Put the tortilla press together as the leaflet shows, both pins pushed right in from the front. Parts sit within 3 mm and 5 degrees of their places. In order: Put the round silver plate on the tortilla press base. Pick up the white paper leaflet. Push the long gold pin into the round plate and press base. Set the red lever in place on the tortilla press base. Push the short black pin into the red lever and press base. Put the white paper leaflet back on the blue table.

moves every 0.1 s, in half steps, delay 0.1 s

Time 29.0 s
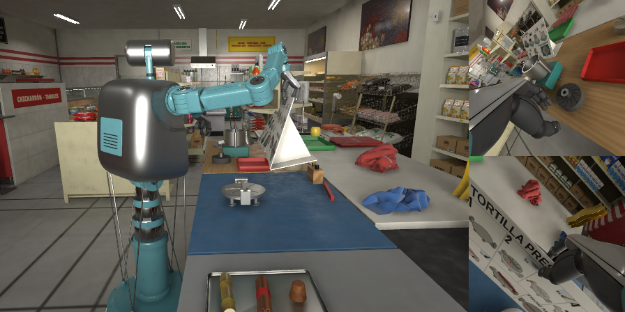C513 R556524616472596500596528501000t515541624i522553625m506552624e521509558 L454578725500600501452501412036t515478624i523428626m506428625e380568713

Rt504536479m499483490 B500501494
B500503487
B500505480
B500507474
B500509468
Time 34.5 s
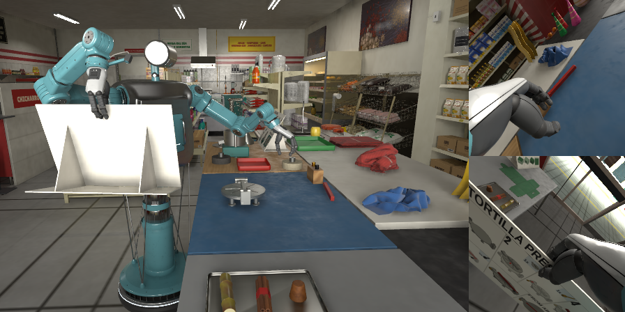C513 R397524497501596528499528404000t514541624i522553625m506552625e340509533 L561585628499600500403499523036t515478624i523428626m506428625e506562696

L602518563499486497500
L602520563500486500500
L598522558501486498500
L588524552501488498500
L572524543499492497500
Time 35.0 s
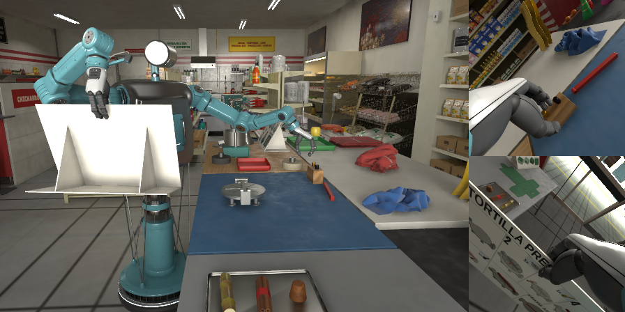C513 R397524497501596528499528404000t514541624i522553625m506552625e340509533 L587590645499600500400499510036t515478624i523428626m506428625e510556695

L555520533499494497500
L534516518
L518510508501498498500
L508506502
hold
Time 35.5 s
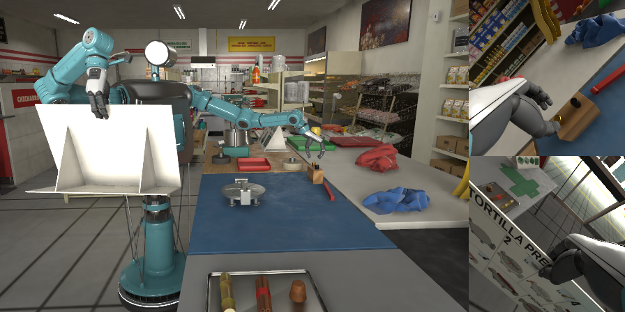C513 R397524497500596528499528404000t514541624i522553625m506552625e340509533 L600595652500600500400500505036t515478624i523428626m506428625e513550690

hold
hold
L497506501
Rt502535480 L496512502
L497520505
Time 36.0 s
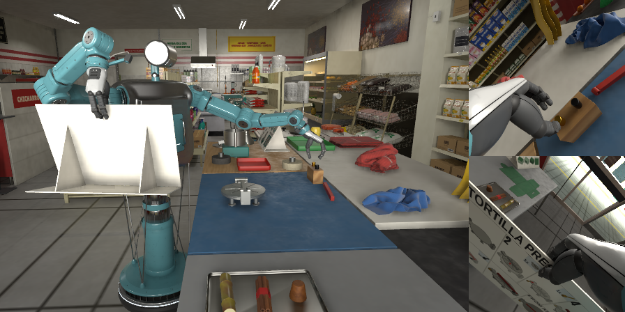C513 R397524497500596528499528404000t514541624i522553625m506552625e340509533 L600595652500600500400500504036t515478624i523428626m506428625e513550689

L497526505
L496530502
L497530501
L498522499
L500514500
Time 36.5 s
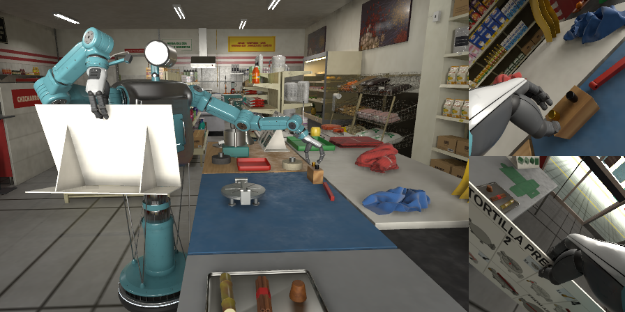C513 R397524497500596528499528404000t514541623i522553625m506552625e340509533 L600602653500600500400500504036t515478624i523428626m506428625e511553690

hold
hold
hold
L499500502t500495500i500507499m500505500
L499502502t500489500i500513499m500511500
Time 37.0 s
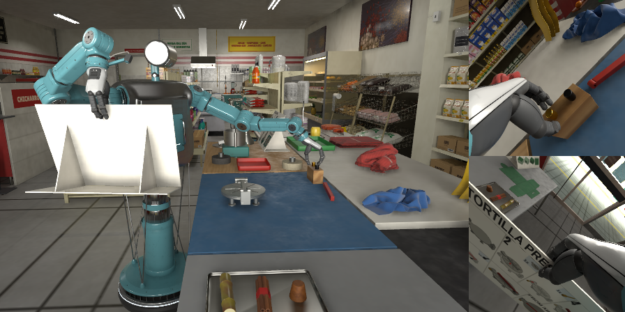C513 R397524497500596528499528404000t514541623i522553625m506552625e340509533 L600604653500600500400500504036t515478624i523428626m506428625e511553689

Lt500489500i500513499m500511500
Lt500490500i500504500m500510500
Lt500497500i500504500m500505500
Li500501499m500500499
Lt501492497i499505498m500503497
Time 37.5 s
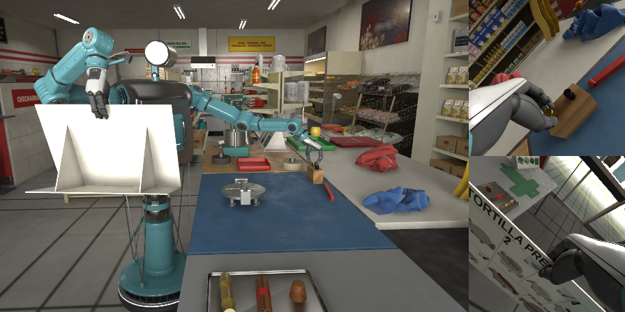C513 R397524497501596528499528404000t514541623i522553625m506552625e340509533 L599604653500600500400500504014t515468625i524440625m506440626e511554689

L500500500t502488496i499505498m500505497
L500494500
L500484500t501489496i499507498m499506498
L500468500
L500454500t501488496
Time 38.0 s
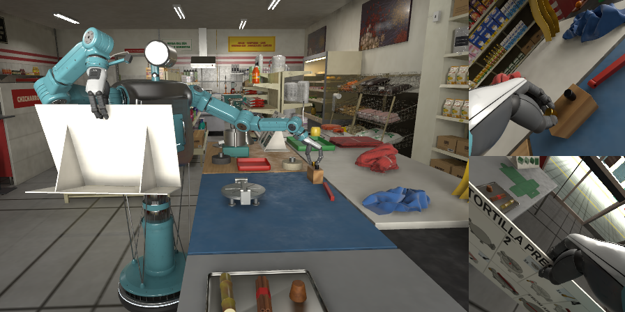C513 R397524497500596528499528404000t514541623i522553625m506552625e340509533 L599603653500600500400500504012t516466624i524440625m506440625e511553690

L500442500t501487496m500506498
L500436500t501485495i498508497m500507497
L500440500t501484495
L500450500e509478508
L500464500
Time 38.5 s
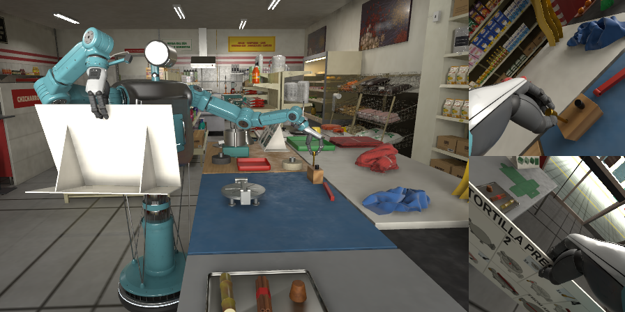C513 R397524497500596528499528404000t514541623i522553625m506552625e340509533 L599589653500600500400500504011t515467624i523441625m506441625e513550692

L501476503
L500488500
hold
hold
L495500497501506503500
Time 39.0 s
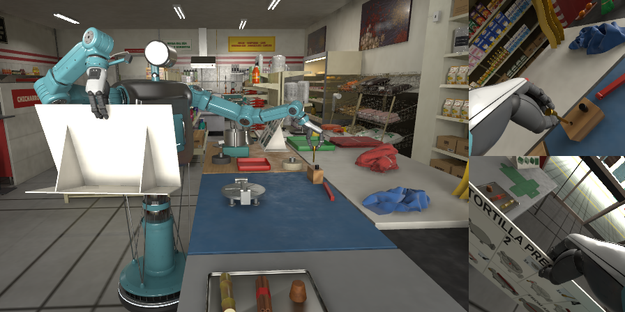C513 R397524497500596528499528404000t514541623i522553625m506552625e340509533 L599583653500600500400500504011t515466624i523441625m506441625e514547693

L489500496500514507500
L477500491502526513500
L466502487505536519500
L453502481507546523500
L443504475508552526500
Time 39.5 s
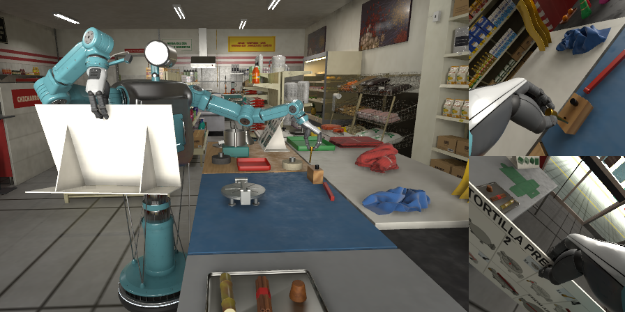C513 R397524497500596528499528404000t514541623i522553625m506552625e340509533 L595583651492600503403491521011t515466624i523441625m506441625e514546693

L435504473511554525500
L428504469515554525500
L424506467518554525500
L420506466519556523500
L418506465521556519500
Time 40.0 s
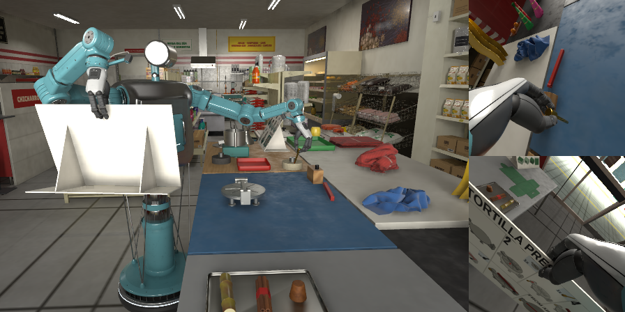C513 R397524497500596528499528404000t514541623i522553625m506552625e340509533 L577585645476594523428467560011t515466624i523441625m506441625e515545689

L416508464524556519500
L414510465526554515500
L410510463527554514500
L409512465528554512500
L409510465528554507500e491506472
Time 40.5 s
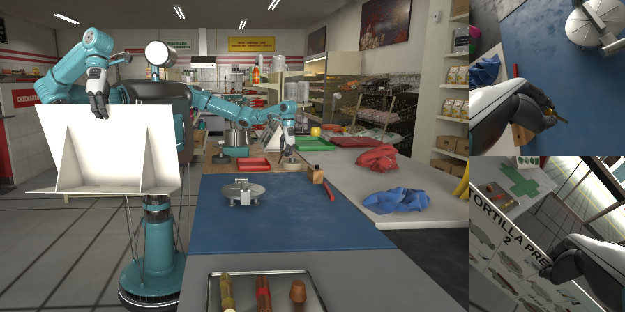C513 R397524497500596528499528404000t514541623i522553625m506552625e340509533 L555586637482583553470444577011t515466624i523441625m506441625e513548682

L408512464528554503500e495496476
L406512463530554501500e499486474
L405514465528554500500e501484468
L404514466527554497500e499480462
L403516468527554493500t500485494e496476456
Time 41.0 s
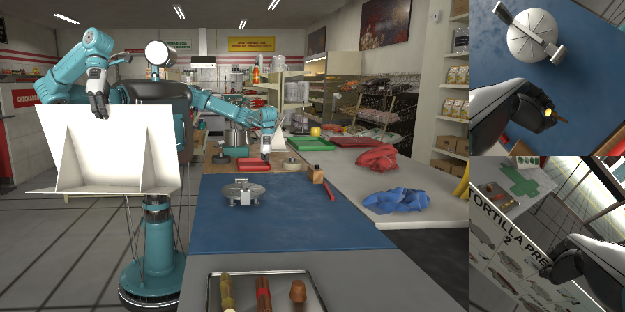C513 R397524497500596528499528404000t514541623i522553625m506552625e340509533 L532589629513565575508424565011t515466624i523441625m506441625e512547675

L403518468527554490500e491474444
L404520469526554488500e487472436
L406520470524554486500e478468427
L405520472522554483500e470466422
L407520473518554481500e458466414
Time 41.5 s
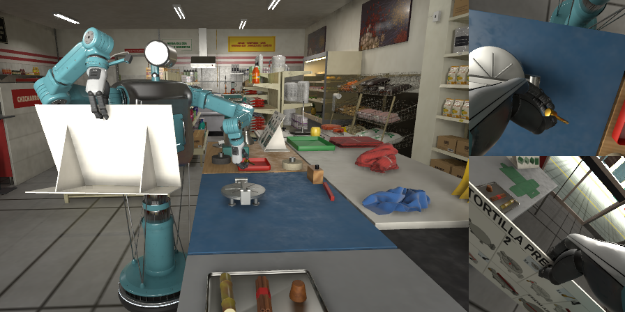C513 R397524497500596528499528404000t514541623i522553625m506552625e340509533 L508593620556543570525410535011t514466623i523441625m506441625e509540660

L409524474517554480500e445468409
L412528476516552477500e434480412
L415532478514552476500e426518428
L420534478512554477500e428556453
L429540479508550479500e431574471
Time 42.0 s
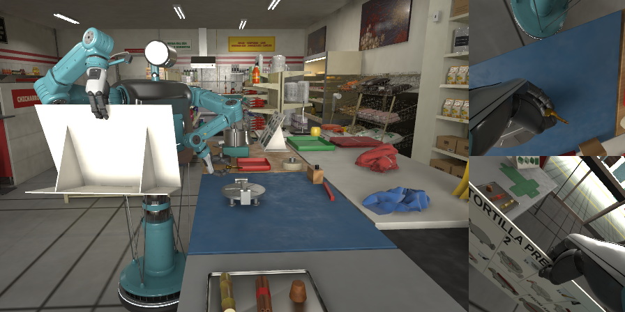C513 R397524497500596528499528404000t514541623i522553625m506552625e340509533 L486599612590518539516402509011t514466623i523441625m506441625e493536638

L440546480505542480500e436570483
L456546483502530485500e447558492
L472542488501520491500e461546500
L487530495500510496500e478534506
L497520498e490522508
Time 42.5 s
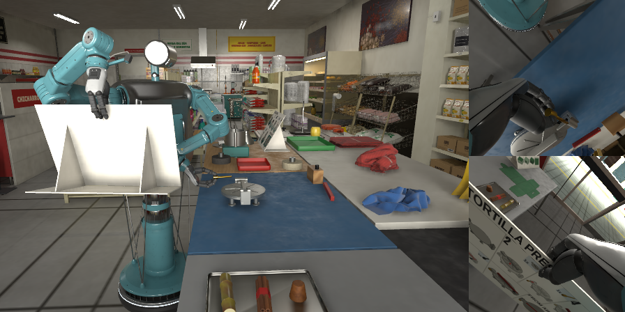C513 R397524497500596528499528404000t514541623i522553625m506552625e340509533 L473609606600502507502400502011t514466623i523441625m506440625e478552634

hold
hold
Rt502534481i496480490
hold
hold
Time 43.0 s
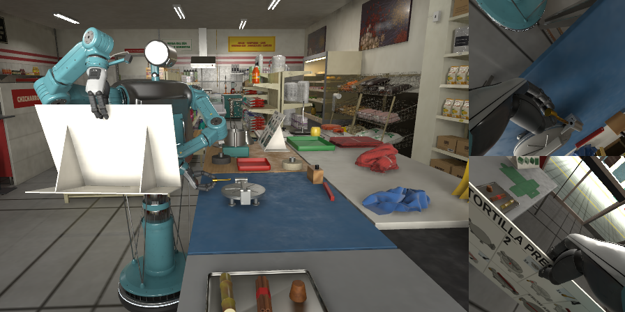C513 R397524497500596528499528404000t514541624i523553625m506552625e340509533 L472612606600501506501400502011t514466623i523441625m506440625e477555635

Ri495483492 L504500500
L508500502
L512500503501500503500e513508513
Ri495485492 L515500502e516510516
L515500502499500502500t501486496i499509497m500508497e515508514
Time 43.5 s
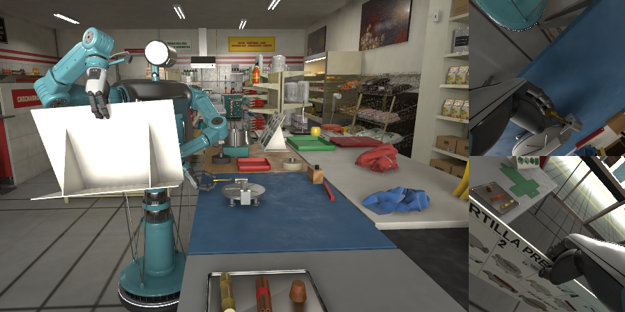C513 R397524497500596528499528404000t513541624i525551625m506553625e340509533 L474612606600502506502400501011t514466623i523441625m506440625e478555636

Rt504535481i496482491 L512500503499500502500e511504509
Rt505534481i500478488m499482489 L509500501e509504508
L509500501e506504506
Ri496482491 L509500501e504502505
Le502500504
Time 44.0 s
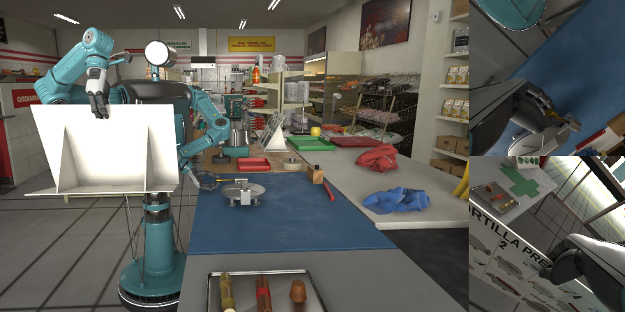C513 R397524497500596528499528404000t512541623i523551625m506553625e340509533 L477612607600504506504400502011t514467624i524442625m506441625e481557639

Ri496485493m498481489
hold
hold
Rt505535481i496483491m497481488 L504500500
L511500502t502484495
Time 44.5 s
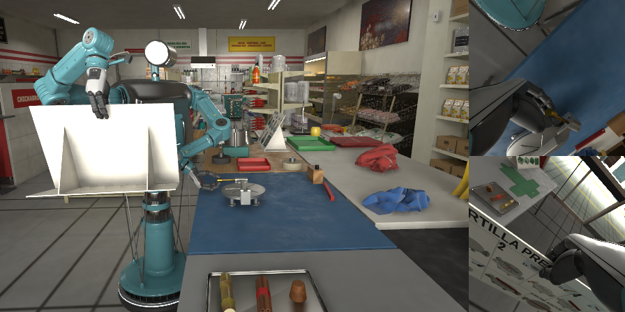C513 R397524497500596528499528404000t512541623i522551625m507553625e340509533 L478612607600504506504400502011t514467624i524442625m506441625e482557639

L518498501e512506512
Rt505535480i495486492m497480488 L522498502e514508515
L527500502e516500512
Rt506536480i494489494 L530500501e518486506
Rt507536480i494491496 L531500502e519484504
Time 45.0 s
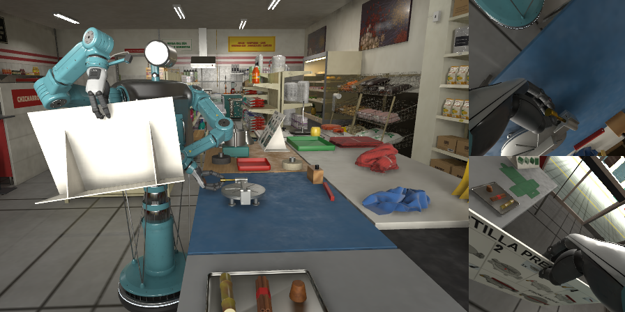C513 R397524497500596528499528404000t512540624i527549624m507553625e340509533 L482612607600504506504400502010t514466624i524442625m506441625e485557642

Ri494490495 L533500503
Ri495485493 L533500503
L530500501
L523500500
Rt507535480i493487493 L519498500
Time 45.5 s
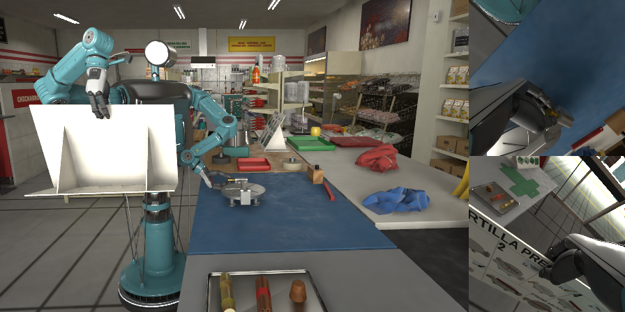C513 R397524497500596528499528404000t513540624i527550625m507553625e340509533 L490612607600504506504400502010t514466624i524442625m506441625e490554644

L513500501
L509500501
Rt509535480i497483491m498480487
Ri498481490
hold
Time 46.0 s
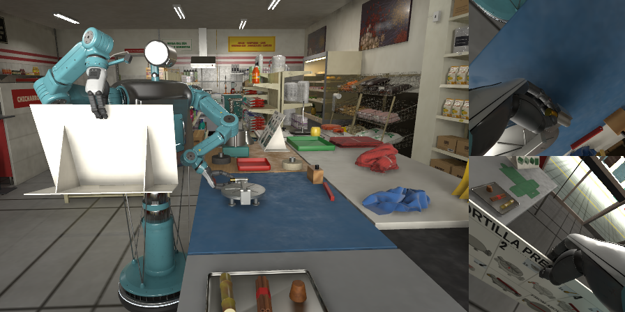C513 R397524497501596528499528404000t513541623i522552625m506553625e340509533 L493612607600504506504400502010t515466624i524442625m506441625e491554645

Ri495483491
hold
L507500500t501492498i499504499m500504498
Lt500499500i500501500m500501500
Lt500501500i500499500m500499500
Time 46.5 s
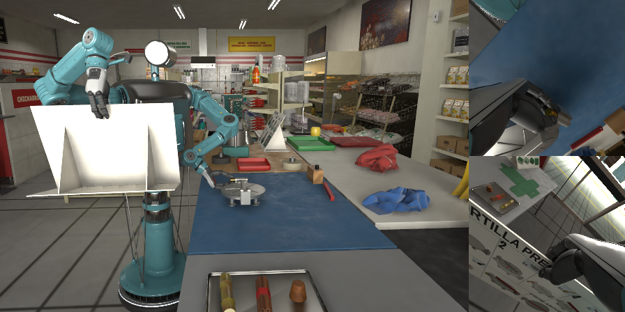C513 R397524497501596528499528404000t513540624i524551624m506553625e340509533 L493612607600504506504400502011t515467624i524442625m506441625e491554645

Lt500501500i500498500m500498500
Lt500502500i500498500m500497500
Lt500502500i500498500m500497500
Lt500507500i500492500m500493500
L500500500t500506500i499492500
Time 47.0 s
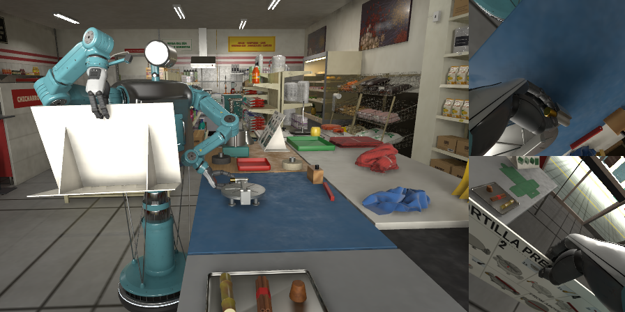C513 R397524497501596528499528404000t513540624i524551624m506553625e340509533 L494612607600504506504400502017t515470624i525438625m506437625e492553645

Lm500495500
Rt509536480i495484492
L493498500
L487496499
L478488498
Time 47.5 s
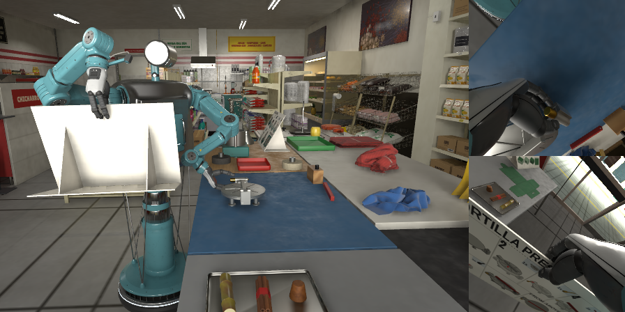C513 R397524497501596528499528404000t514540624i525551625m506553625e340509533 L493612607600504506504400502030t515475624i524430625m506431625e491553645

L470476499
L472454500e498480485
L478434498e505448473
L487418499e510416467
L495406501e512400468
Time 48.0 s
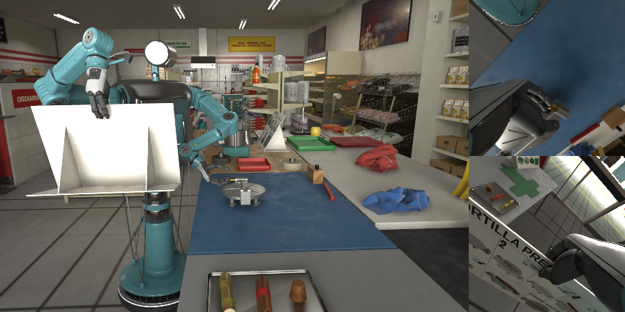C513 R397524497500596528499528404000t514540624i525551625m506553625e340509533 L487603607600504505504400502030t515475624i524430625m506430625e491548641

L499406502e510402476
L500418500e506416485
L500438500e502440492
L500460500e502462497
L502480501
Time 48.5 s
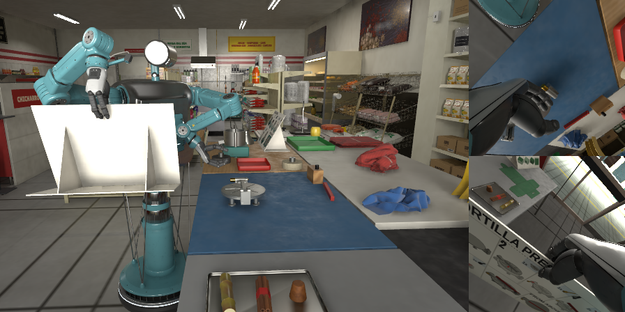C513 R397524497501596528499528404000t514540624i525551625m506553625e340509533 L486581607600504505504400502030t515475624i524430625m506430625e493526636

hold
L500498500
hold
hold
Rt509536479i494483491 B501499500
